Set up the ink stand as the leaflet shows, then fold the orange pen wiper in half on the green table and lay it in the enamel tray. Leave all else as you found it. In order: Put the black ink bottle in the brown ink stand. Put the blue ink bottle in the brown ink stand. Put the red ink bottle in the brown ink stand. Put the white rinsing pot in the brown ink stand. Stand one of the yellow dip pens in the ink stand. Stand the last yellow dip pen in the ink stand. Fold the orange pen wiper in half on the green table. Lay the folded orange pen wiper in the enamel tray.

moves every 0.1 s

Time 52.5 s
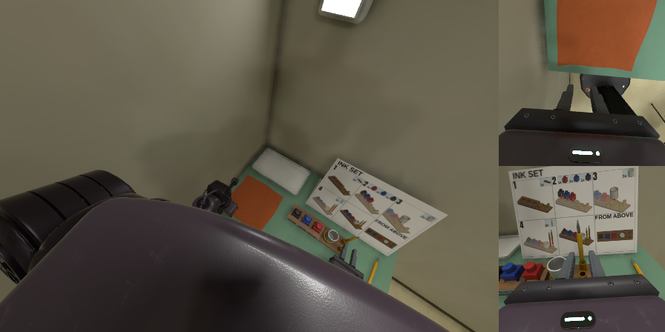C559 R610699271556525579581499442026e541618182 L478692307500600500581500442032e437618229

R506501486487505503500
R512504491485506503500
R515505493484507504500
R514505493483507505500
R514504492484506506500
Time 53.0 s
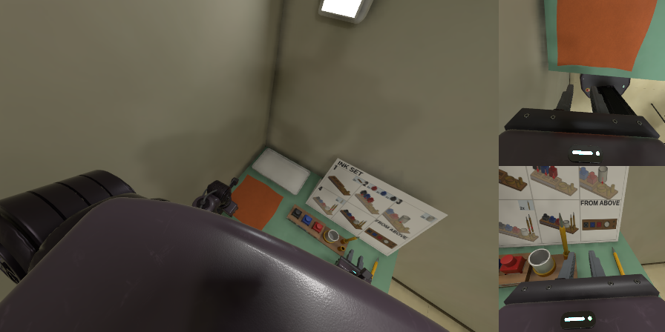C559 R616701266562550561575487435026e536616180 L478692307500600500581500442032e437618229

R514504491484506506500
R514504492484506507500
R514504492485506508503
R515504491485506509500
R515504491486505510500
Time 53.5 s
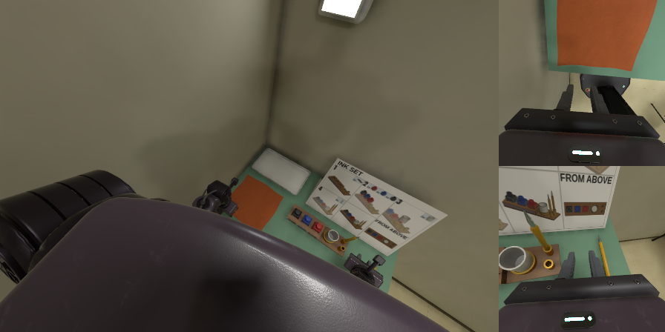C559 R625704261558573535570477432026e539619185 L478692307500600500581500442032e438618229

R515505491487504511500
R515505491487504513496
R515504491488503514500
R514503491489502515500
R514503491491501516500
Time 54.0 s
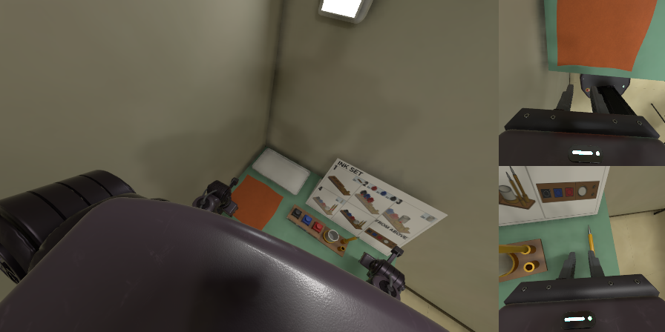C559 R633706256539591512572478434024e549624192 L478692307500600500581500442032e437618229

R515503491492501516500
R514503491493500517500
R513502493495498517500
R510501494497498515500
R508500495498499512500
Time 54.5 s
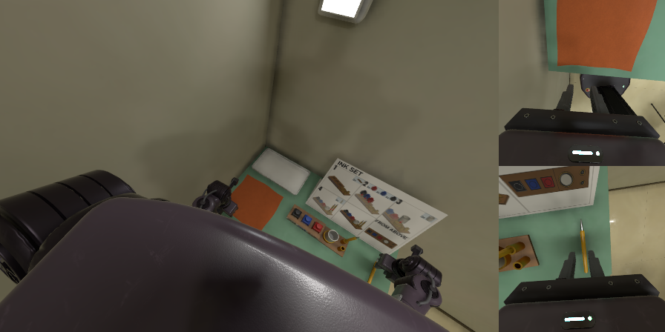C559 R641708252509600502577494437024e560628209 L478692307500600500581500442032e437618228

R505500497498499508500
R502499498499499505500
R500499498
hold
hold
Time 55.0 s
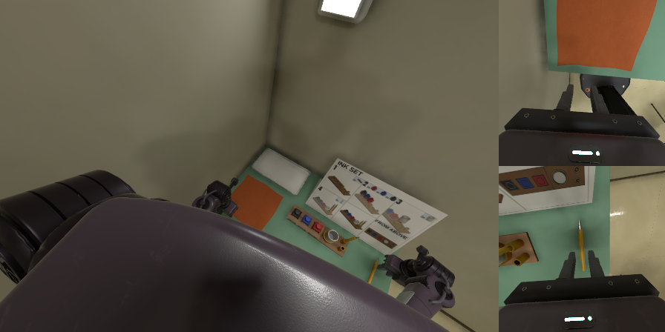C559 R642708251500600500578500438024e565628214 L478692307500600500581500442032e437618228

R499501500499500501500
R499504500497500502500
R500508500494500504500
R499513499491500507500
R499517500489500509500
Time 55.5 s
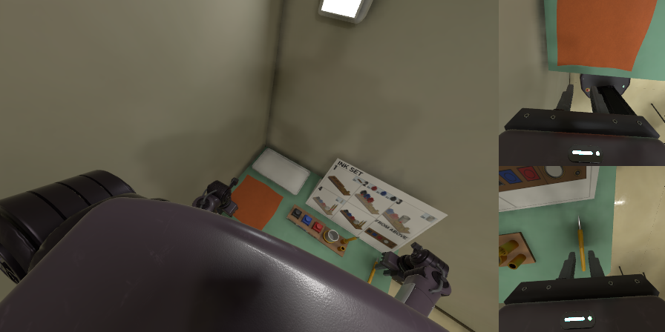C559 R642714252491599489578500438024e572627216 L478692307500600500581500442032e437618229

R499518500488501510500
R500516500489501509500
R499513499491500507500
R498511499495500504500
R498509499
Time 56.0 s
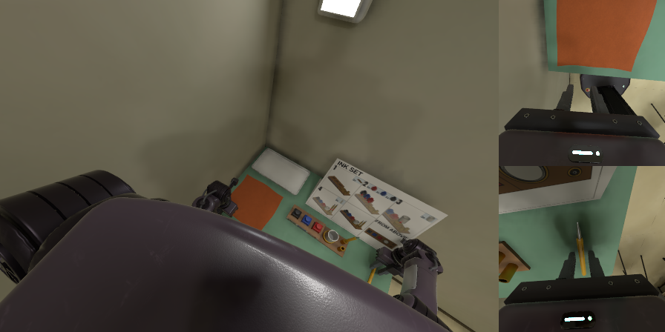C559 R642722251478594473578500437024e589621226 L477692307500600500581500442032e437618228

R499504499500500500500
R499501499
hold
R499499500
R499498500500500500476
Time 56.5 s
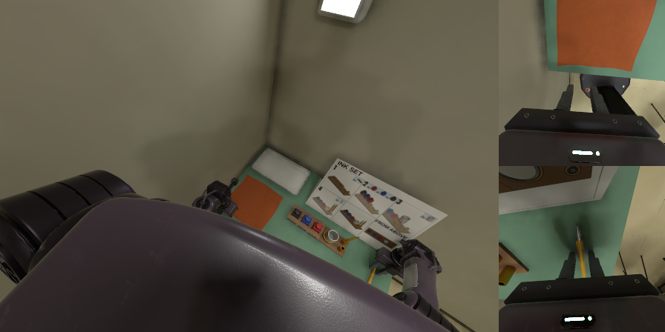C559 R642723251478594473578500437024e590620228 L478692307500600500581500442032e437618228

R499499500
hold
hold
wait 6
R498499500
hold
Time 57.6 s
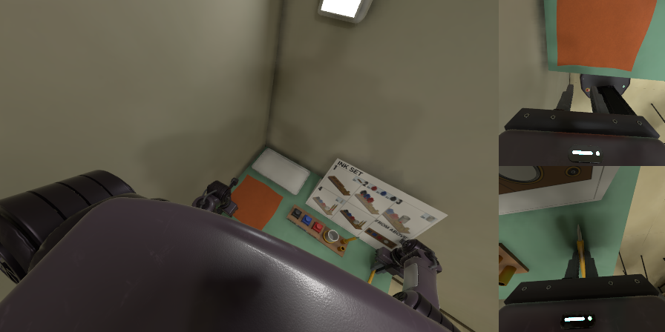C559 R642723251478594473578500437010e591620228 L478692307500600500581500442032e437618228

hold
hold
R499496500501500498500
R499492501503500497500
R499486501506500496500
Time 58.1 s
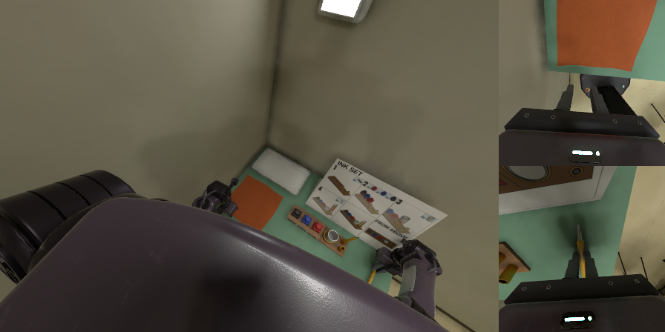C559 R642721252481595476578500437010e587621225 L477692307500600500581500442032e437618228

R500480502509500493500
R500474502511500491500
R501470502513500489500
R499472503512500487500
R496476504511499486500
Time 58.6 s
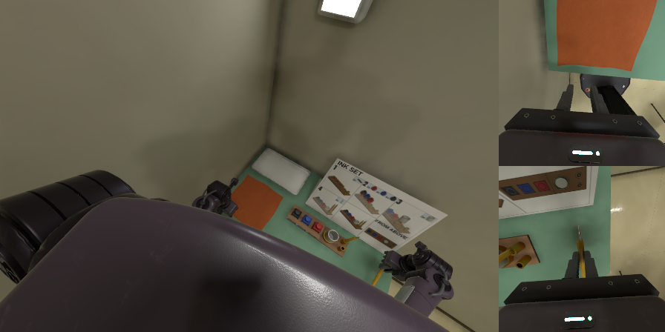C559 R643707254501600498578497437010e568628214 L478692307500600500581500442032e437618228

R493482504510499485500
R490488505508499484500
R488491506508499484500
R487491506509498484500e472493470
R486490506509497484500e472490472
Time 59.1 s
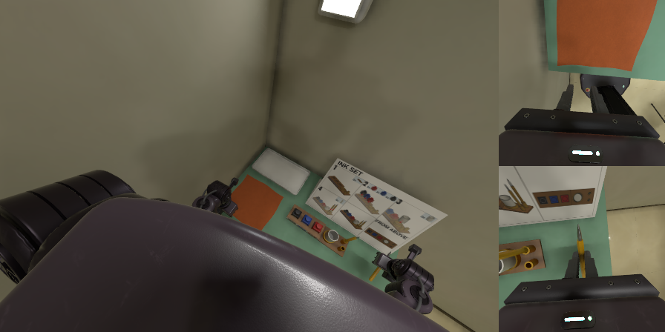C559 R637701257531594515577485438010e550626200 L478692307500600500581500442032e437618229

R485490507510496485500e474489474
R484490507511494486500
R484490507511493487500
R484490507512492489500
R484490507513491491500
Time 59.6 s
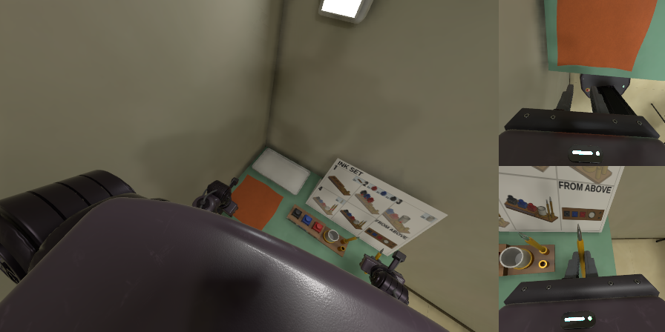C559 R629695261548579539580479444010e538620187 L478692307500600500581500442032e437618229

R483490507514490493500
R484491507514489495500
R484491507514489496500
R484491506514489497500
R483491506514488498500
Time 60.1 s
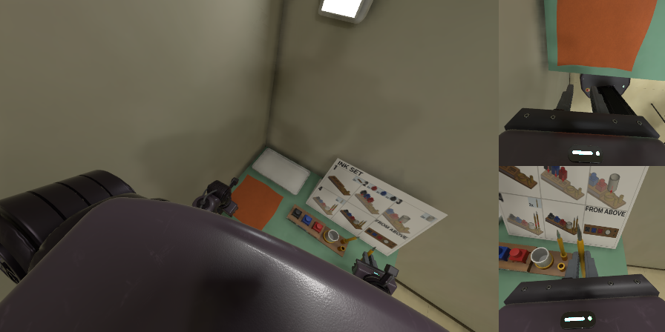C559 R620690265543560567589485456010e534615179 L478692307500600500581500442032e437618229

R483491506515488500500
R484491506515488501500
R485491506514488501500
R485494506513489502500
R486497506512490502500
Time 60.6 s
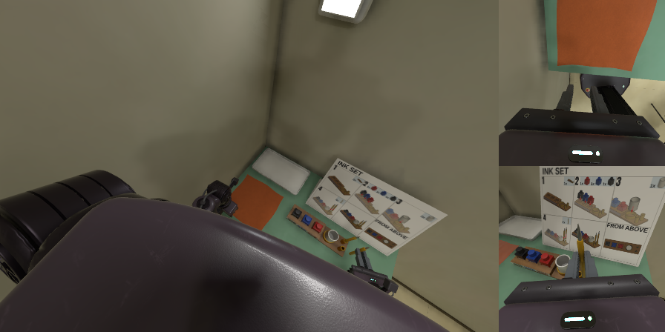C559 R611686269525540588597497474010e542613174 L478692307500600500581500442032e437618229

R491505508508493501500
R496512510504496501500
R499513508502498500500
R500510505
R500505502
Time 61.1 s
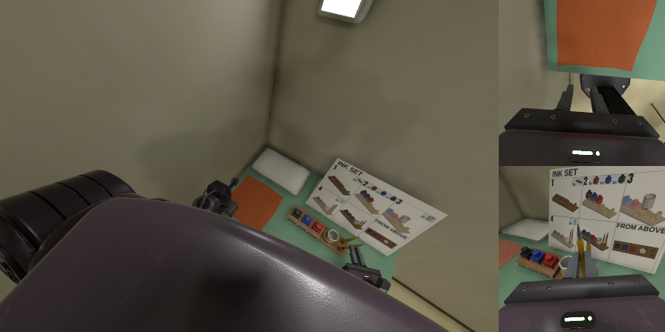C559 R609691273519534592598499480010e548617177 L478692307500600500581500442032e437618229

hold
hold
R499500500
hold
R500501500500500501500
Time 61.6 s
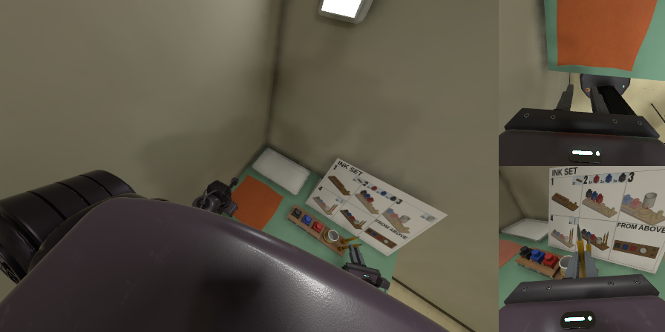C559 R609692273519535592598499480010e549617177 L478692307500600500581500442032e437618229

R500502500
R500503500
R500504500
R500505500
R499505500
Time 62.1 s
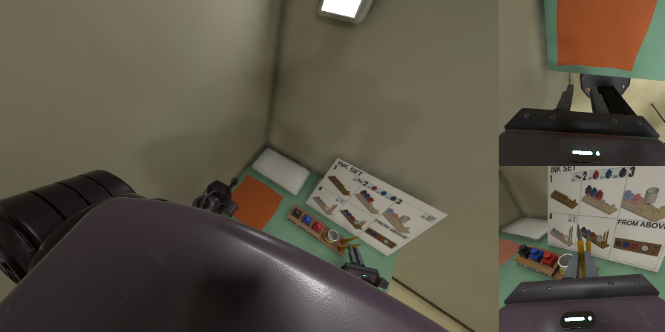C559 R610694273519535592598500480010e550618178 L478692307500600500581500442032e437618229

R499505500
R499506499
R500505500
R500505500
R499505500
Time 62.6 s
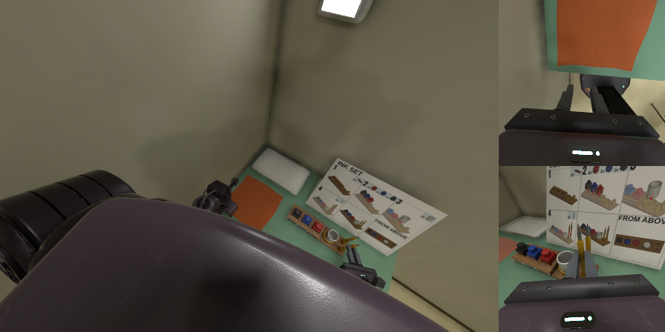C559 R610697273519535592598500480010e552619179 L478692307500600500581500442032e437618229

R499505499
R499505499
R499505500
R499505500
R500505500
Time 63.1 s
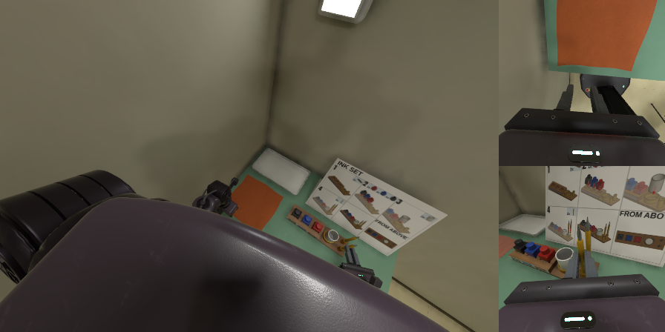C559 R610701273519535592598500480010e553619181 L478692307500600500581500442032e437618229

R500504500
R499504499500500500516
hold
hold
hold
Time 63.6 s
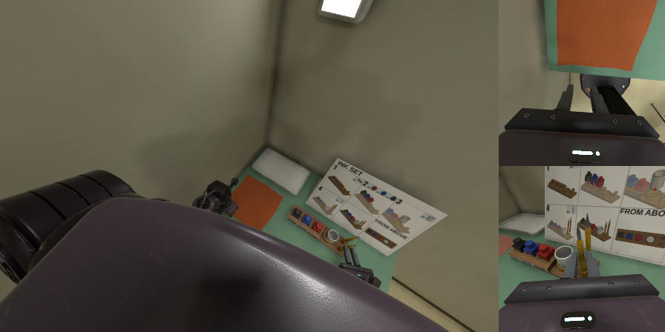C559 R610702273519535592598500480022e554620181 L478692307500600500581500442032e437618229

hold
hold
hold
hold
hold
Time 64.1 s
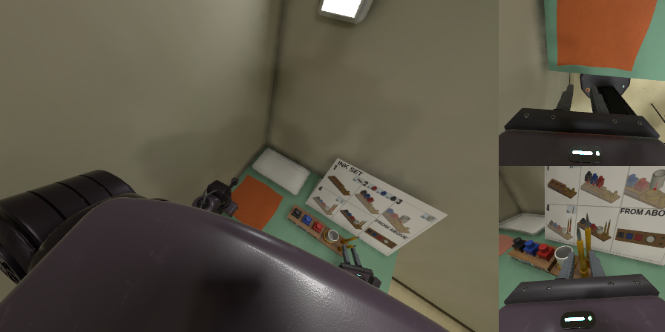C559 R610702273519535592598500480026e554620181 L478692307500600500581500442032e437618229

hold
R500500500
hold
hold
hold
R498498494 L499500500500498500500
